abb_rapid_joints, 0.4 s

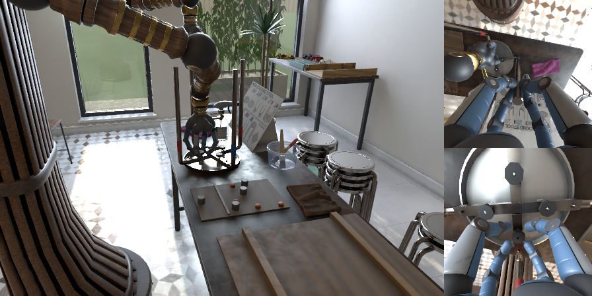R joints 2 69 -114 78 73 -63 -157, 572 139 70, -1 0 -100, -47 -88 0, 47, tips 0 -33 179, 33 -1 179, 0 33 179, -33 0 178. L joints 66 85 -90 122 86 -93 21, 571 314 423, 0 0 -100, -82 57 0, 14, tips 0 16 179, 17 0 179, 0 -17 180, -17 0 179. Torso joints 501. Base. Camera 301 -1199 685, 24 88 -40, 96 -26 1
T_ROB_R: MoveAbsJ [2.4,69.2,-114.5,77.9,72.7,-63.0,-157.4], vmax, fine, tool0;
T_ROB_R: g_MoveTo 47.1;
T_ROB_R: Set_thumb [0.0,-33.3,178.9];
T_ROB_R: Set_index [32.9,-0.5,178.7];
T_ROB_R: Set_middle [-0.1,33.3,178.6];
T_ROB_R: Set_ring [-33.3,0.2,178.4];
T_ROB_L: MoveAbsJ [65.7,85.1,-89.5,121.9,86.0,-93.2,21.1], vmax, fine, tool0;
T_ROB_L: g_MoveTo 13.9;
T_ROB_L: Set_thumb [0.0,16.2,178.8];
T_ROB_L: Set_index [16.9,0.3,178.5];
T_ROB_L: Set_middle [0.3,-17.3,179.6];
T_ROB_L: Set_ring [-16.9,-0.2,179.2];
Set_torso [500.6];
Set_base [0.0,0.0,0.0];

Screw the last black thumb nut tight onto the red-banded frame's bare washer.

T_ROB_R: MoveAbsJ [2.3,69.3,-114.5,77.9,72.9,-63.1,-153.3], vmax, fine, tool0;
T_ROB_R: g_MoveTo 21.4;
T_ROB_R: Set_thumb [0.0,-19.4,178.9];
T_ROB_R: Set_index [20.0,-0.3,178.8];
T_ROB_R: Set_middle [0.0,20.3,178.7];
T_ROB_R: Set_ring [-22.3,0.2,178.4];
T_ROB_L: MoveAbsJ [65.6,85.2,-89.4,121.9,86.1,-93.2,21.2], vmax, fine, tool0;
T_ROB_L: g_MoveTo 0.0;
T_ROB_L: Set_thumb [-2.0,4.1,171.7];
T_ROB_L: Set_index [3.9,0.3,171.6];
T_ROB_L: Set_middle [-1.7,0.6,169.6];
T_ROB_L: Set_ring [1.1,-0.1,169.2];
Set_base [-0.1,0.0,0.0];
